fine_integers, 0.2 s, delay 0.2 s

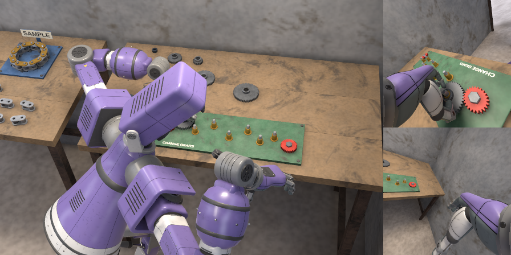R 320 -364 307, 0 0 -100, 100 0 0, 96, tips 15 -12 123, 21 106 124, 4 106 125, -13 107 122. L 359 225 32, 0 0 -100, -48 88 0, 22, tips 17 -22 108, 17 -73 109, 6 -45 64, -11 -43 57. Base. Camera -134 -956 1390, 27 61 -74, 88 -47 -6
32010,-36421,30660,-22209,-22219,0,9600,1493,-1202,12307,2112,10564,12424,394,10632,12533,-1255,10668,12163,35912,22471,3186,7692,-30433,27,2155,1727,-2218,10809,1680,-7278,10892,610,-4467,6358,-1068,-4289,5652,0,0,0

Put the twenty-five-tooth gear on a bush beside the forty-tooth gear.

32007,-36425,30664,-22207,-22219,0,9600,1492,-1200,12307,2113,10562,12425,393,10631,12533,-1256,10666,12164,35774,24552,6572,8420,-30246,20,2685,1639,-1853,10750,1598,-7559,10808,610,-4397,7257,-1046,-4037,6514,-4,-6,0
